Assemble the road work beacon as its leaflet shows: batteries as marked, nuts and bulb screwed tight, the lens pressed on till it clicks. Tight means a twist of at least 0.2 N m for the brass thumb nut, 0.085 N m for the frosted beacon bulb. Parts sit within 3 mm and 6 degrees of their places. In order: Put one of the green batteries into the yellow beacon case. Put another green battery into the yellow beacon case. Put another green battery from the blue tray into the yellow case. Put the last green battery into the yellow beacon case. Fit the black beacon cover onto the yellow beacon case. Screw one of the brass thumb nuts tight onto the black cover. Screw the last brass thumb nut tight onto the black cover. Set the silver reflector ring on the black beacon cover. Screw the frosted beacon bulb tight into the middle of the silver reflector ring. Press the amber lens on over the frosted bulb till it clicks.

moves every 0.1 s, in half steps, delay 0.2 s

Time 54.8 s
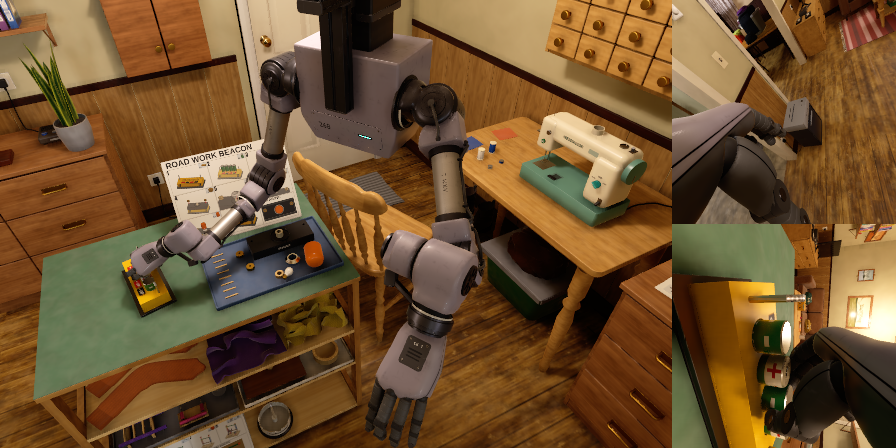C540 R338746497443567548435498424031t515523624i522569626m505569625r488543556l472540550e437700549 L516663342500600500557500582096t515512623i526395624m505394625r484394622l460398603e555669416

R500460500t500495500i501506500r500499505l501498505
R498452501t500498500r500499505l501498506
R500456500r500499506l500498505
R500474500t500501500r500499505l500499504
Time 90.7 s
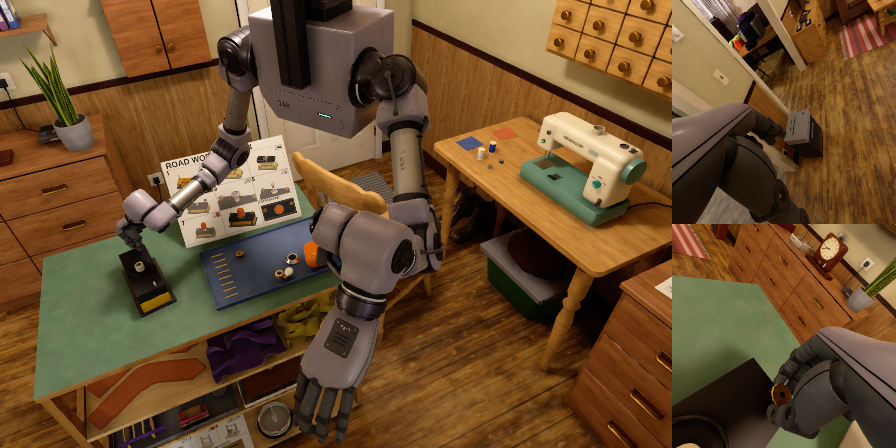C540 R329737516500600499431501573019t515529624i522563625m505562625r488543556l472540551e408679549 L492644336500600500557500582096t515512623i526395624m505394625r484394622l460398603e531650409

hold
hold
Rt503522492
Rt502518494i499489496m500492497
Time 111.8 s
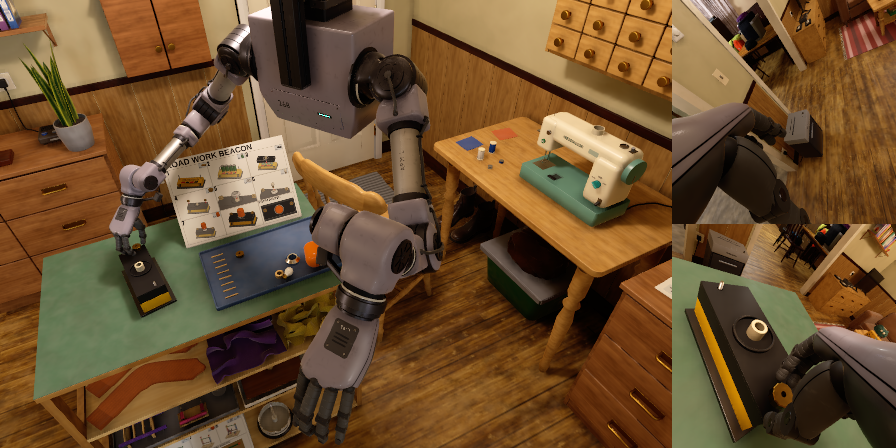C540 R329738516499600501475501403037t515520624i523573625m505573625r489540566l473537559e390655586 L492644336500600500557500582096t515512623i526395624m505394625r484394622l460398603e531650409

R499498498499400496500t500505500
R499496498499390496500t500501500i500501500m500500501
R499496498499386496500t500503500i500499500m500499500
R501498498501386498500t500499500
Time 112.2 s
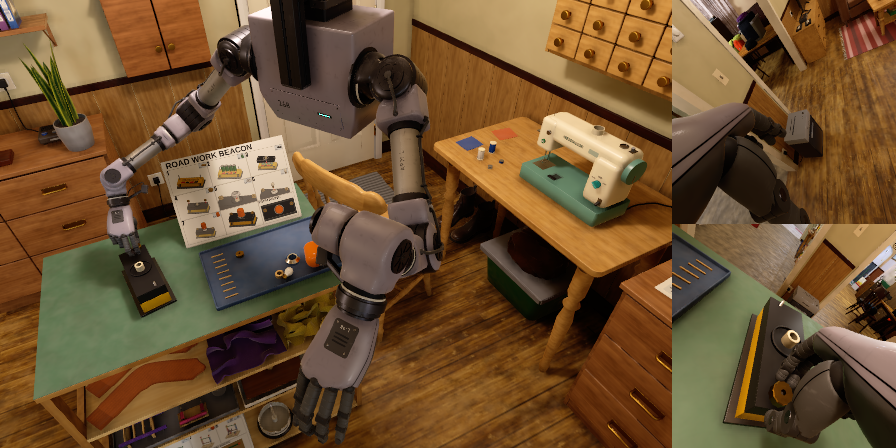C540 R329738516498600500543501410033t515524624i523571625m505572625r489540566l473537559e381657570 L492644336500600500557500582096t515512623i526395624m505394625r484394622l460398603e531650409

R503498495501386498500i500499500
R503498497503398497500t500502500i500499500m500498500
R503496495503442497500t500505500i500496500m500495500
R504496499i499492500
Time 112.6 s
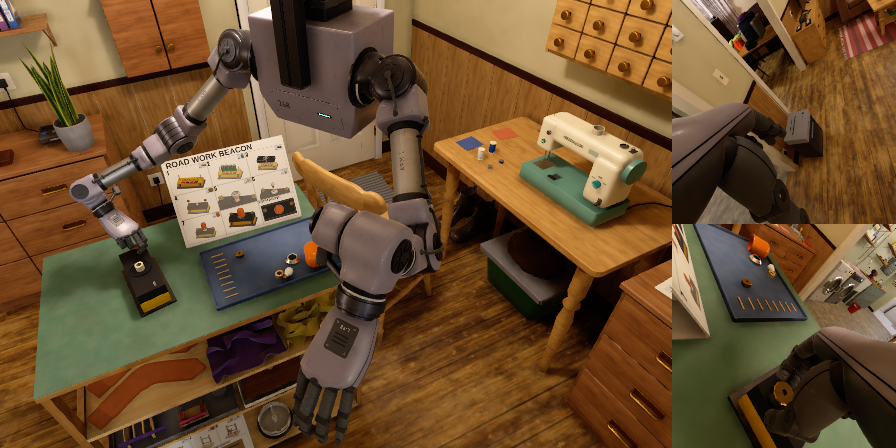C540 R329738516499600498594501467032t515523624i523571625m505571625r489540566l473537559e375658541 L492644336500600500557500582096t515512623i526395624m505394625r484394622l460398603e531650409

Rt500505500i500496500m500495500
Rt500504500i500495500m500495500
Rt500502500i500499500m500499500
Rt501512496i499493498m500496498r500500499l500500499
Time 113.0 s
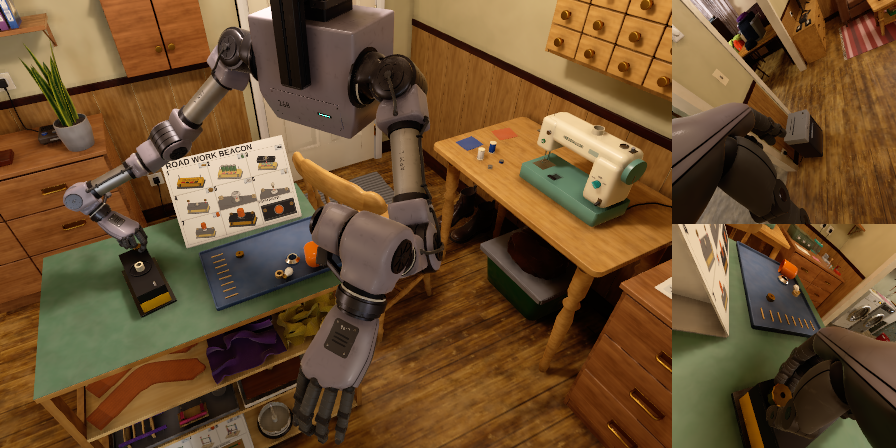C540 R329738516499600500597500475022t515528625i522565625m505565625r489540566l473537559e375657538 L492644336500600500557500582096t515512623i526395624m505394625r484394622l460398603e531650409

R499500498500502500500t502523492i499489496m500491496r500500497l500500497
R499500498500506500500t503528489i499486495m500488494
R500500500500524500500t503526490m500489495r500500497
R500500500500562500500t504527490i499485495m500488495r500500497l500500498
R500500500500596500500l500500498
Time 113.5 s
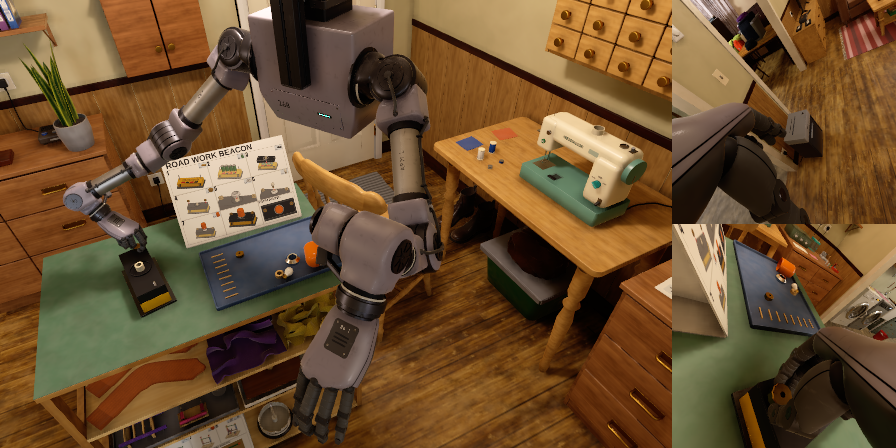C540 R329738516499600500595501469018t515530624i522564625m505563624r489540563l473537556e375657540 L492644336500600500557500582096t515512623i526395624m505394625r484394622l460398603e531650409

R500500500498612501500r500500497l500500498
R500500500498614501500l500501498
R500500500498616501500r500501497l500501498
R500500500498612501500
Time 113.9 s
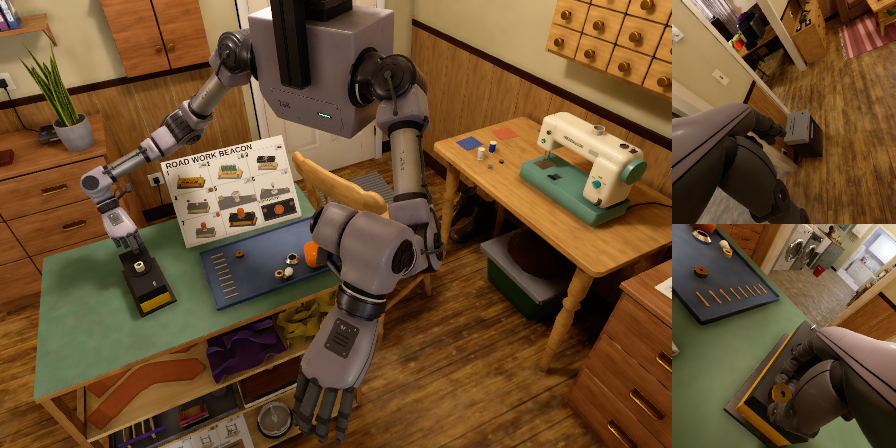C540 R329738516500600502550502413018t515530624i522564625m505563624r489540559l473538554e380658567 L492644336500600500557500582096t515512623i526395624m505394625r484394622l460398603e531650409

R500500500496600501500
R500500500497592503500m500489496r500501499l500501499
R500500500499584502500
R499500498499582502500
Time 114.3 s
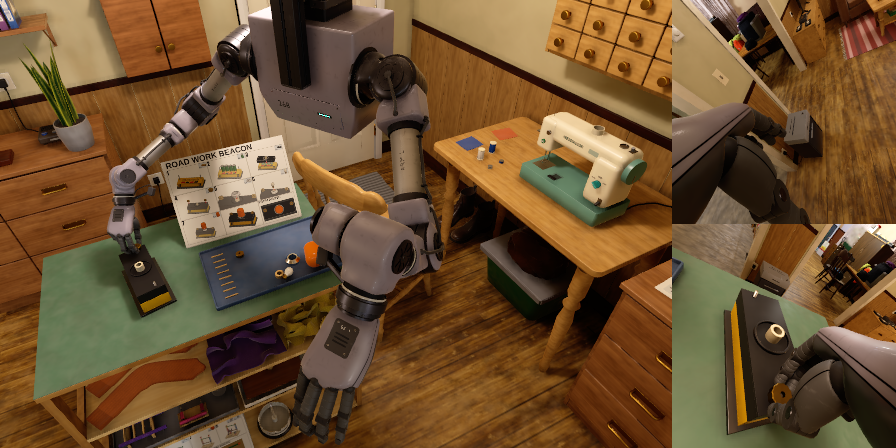C540 R329738516501600501478501402018t515530624i522564625m505563624r488541557l473539552e389654585 L492644336500600500557500582096t515512623i526395624m505394625r484394622l460398603e531650409

R499500498499582502500t503525491i499486496r500501499l500501499
R499500498499586502500
R499500498501594502500t503524491i499487496m500490496r500501499
R498500499501600502500t503523492
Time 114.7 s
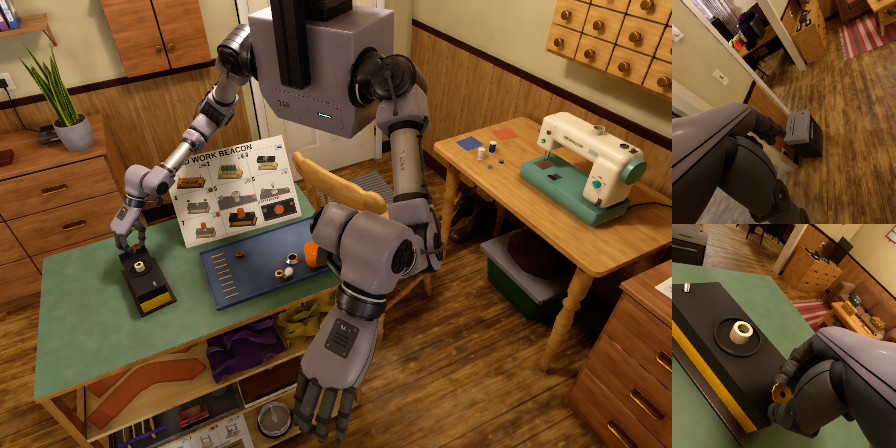C540 R329738516501600500427501431018t514530624i522564625m505563625r488542556l472540551e401662587 L492644336500600500557500582096t515512623i526395624m505394625r484394622l460398603e531650409

R498500499503608503500t504522492i499488496m500491496
R498500499503614503500
R498500499502614501500t503521493
R498500501502614501500
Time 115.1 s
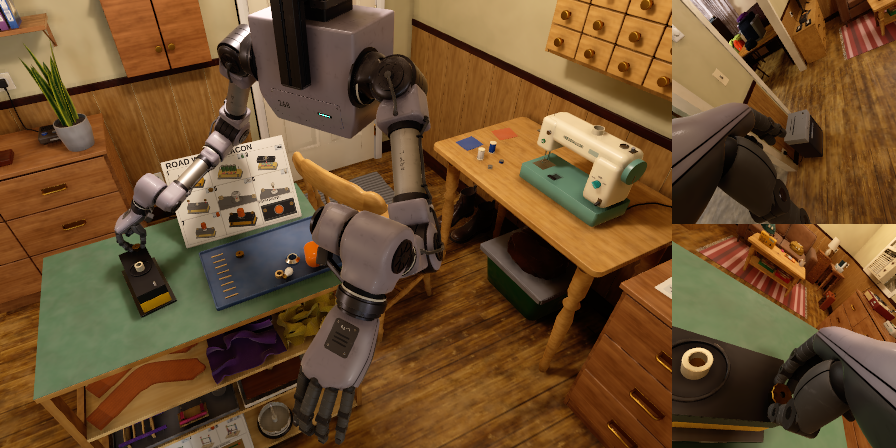C540 R329738516501600499400501500018t515530624i522564625m505563625r488543556l472540551e411674573 L492644336500600500557500582096t515512623i526395624m505394625r484394622l460398603e531650409

R498500501502616499500t503522492
R498500501504618499500
R498500501504616499500
R500500500504592499500t504525491i499488496
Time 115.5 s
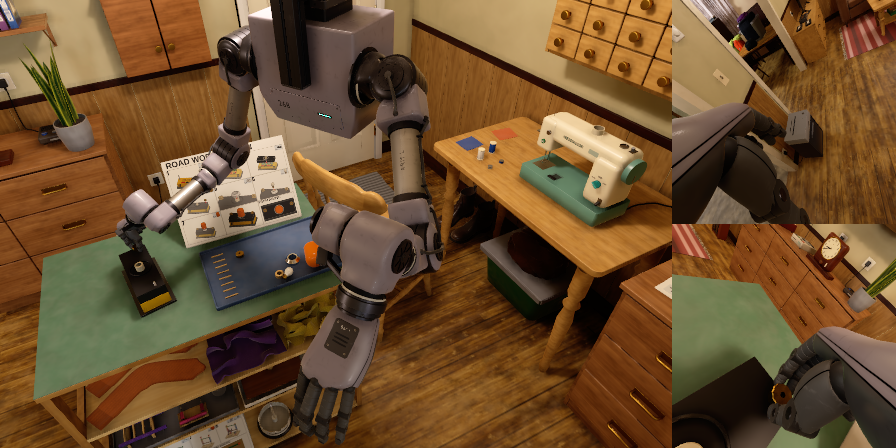C540 R329738516500600498432501573018t515529624i522563625m505563624r488543556l472540551e409679551 L492644336500600500557500582096t515512623i526395624m505394625r484394622l460398603e531650409

R500498500504550499500t504526490i499487495m500490496
hold
hold
Rt504527490i499486496
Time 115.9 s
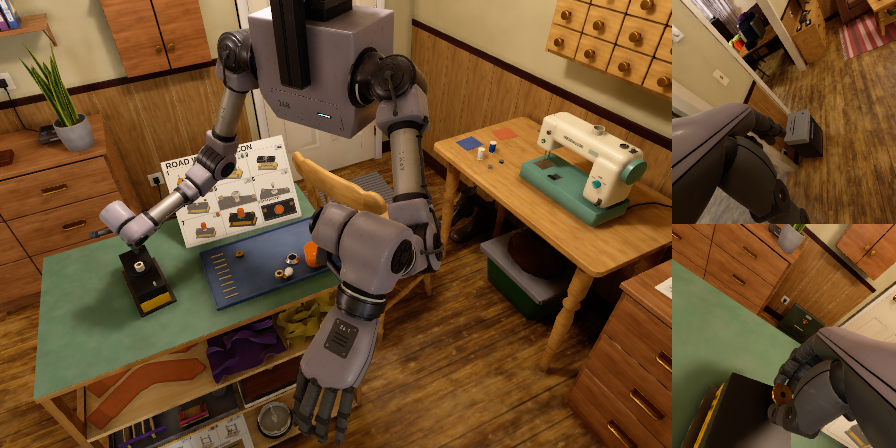C540 R329738516500600500468500595018t515530624i522564625m505563625r488543556l472540551e403677539 L492644336500600500557500582096t515512623i526395624m505394625r484394622l460398603e531650409

Rm500489496
Ri499485495
Rt504526490i499486495
Rt504524491m500490496
Rt504523492i499487496m500491496
Ri499488496
Rt503522492
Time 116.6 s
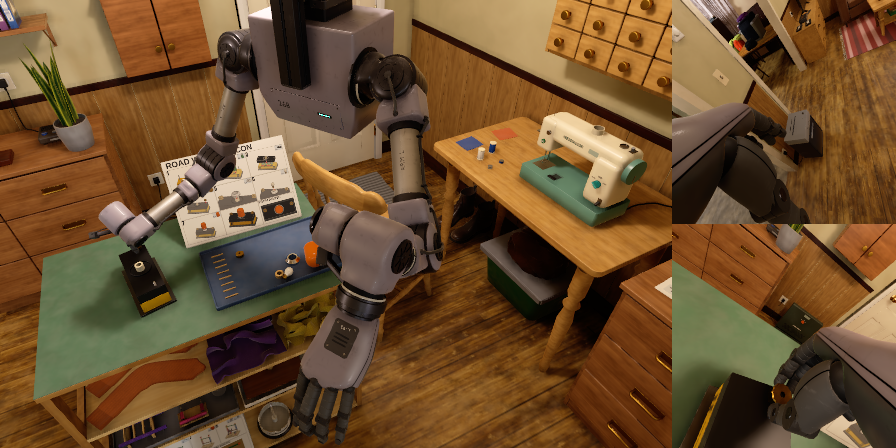C540 R329738516500600500468500595018t515530624i522564625m505563625r488543556l472540551e403677539 L492644336500600500557500582096t515512623i526395624m505394625r484394622l460398603e531650409

Rt503518494i499490497m500493497
Rt501507498i500496499m500497499
R499498502500498500500t500499500i500501500m500501500
R501498502500492500500
R501500502500480500500i500501500m500501500
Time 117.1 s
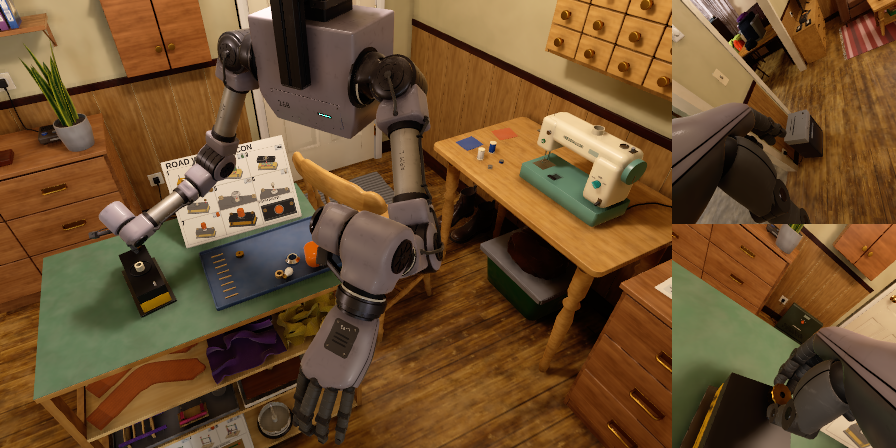C540 R329738516500600500468500595021t515528624i522564625m505563625r488543556l472540551e403677539 L492644336500600500557500582096t515512623i526395624m505394625r484394622l460398603e531650409

R500502500500448500500t500500499i500501500m500501500
R500500500498412501500t500499500i500503500m500503500
R501500502498392501500t500494500i501506500m500507500r500499502l500499502
R501500502500388500500t500492500i501507500m500508500r500498506l500499504
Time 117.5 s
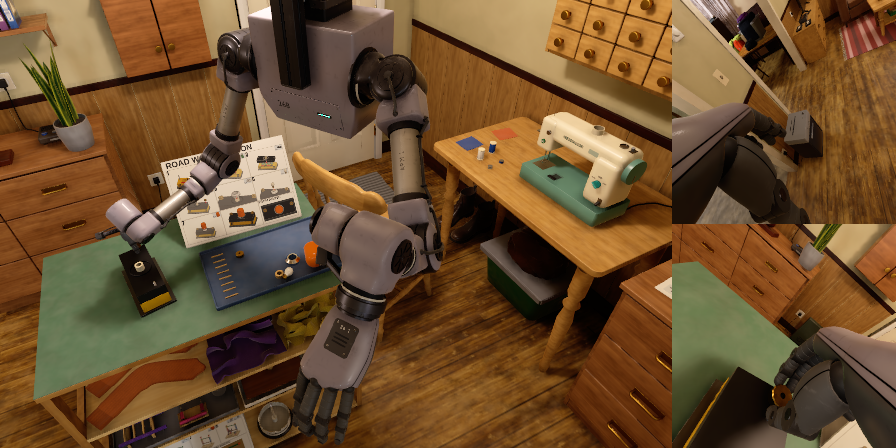C540 R329738516500600500437500577024t515527624i522566625m505566625r488543556l472540551e408679548 L492644336500600500557500582096t515512623i526395624m505394625r484394622l460398603e531650409

R500500500500386500500t500494500r500497507l500499504
R502500499498386501500t500498500r500498506l500499505
R502500501496388501500r500500505l500499504
R502500499496388499500r500500503l500499504
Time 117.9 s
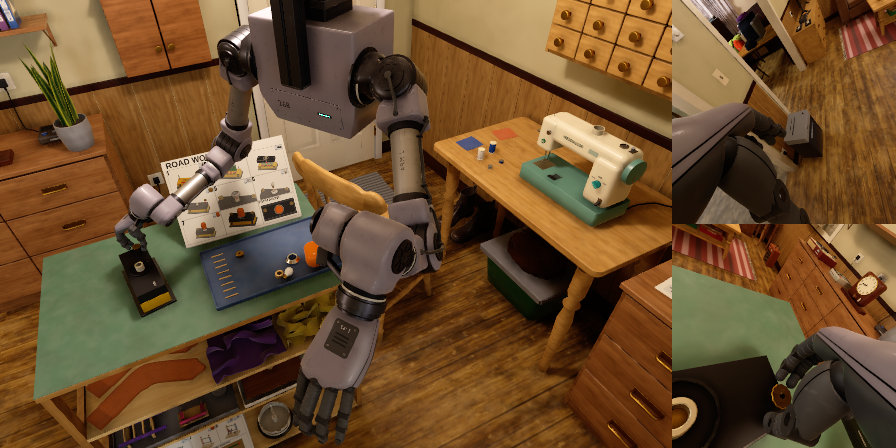C540 R329738516500600501400500508038t515520624i523573625m505573625r489540563l473539556e411675570 L492644336500600500557500582096t515512623i526395624m505394625r484394622l460398603e531650409

R500498500498392499500
R498496501498402501500r500500501
R500498500498408501500
R499500502498414499500t500507499i500496499m500497499r500500499l500500499
